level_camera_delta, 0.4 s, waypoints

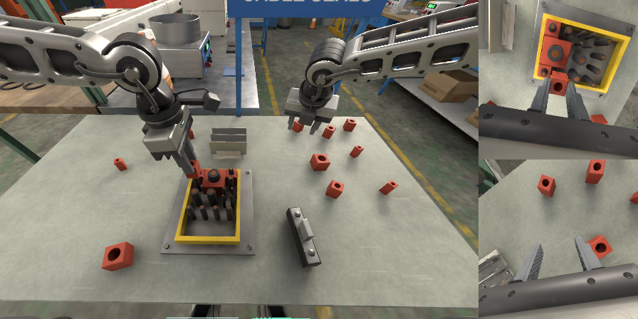R 184 309 398, 13 94 33, 93 0 -36, 53. L -113 291 246, 12 99 0, -1 0 -100, 26. Base. Head 0 49. Camera 420, 0 75 66, 100 0 0

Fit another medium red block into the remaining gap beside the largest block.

R633516582482529510500 L500500500500500500493 B500500500
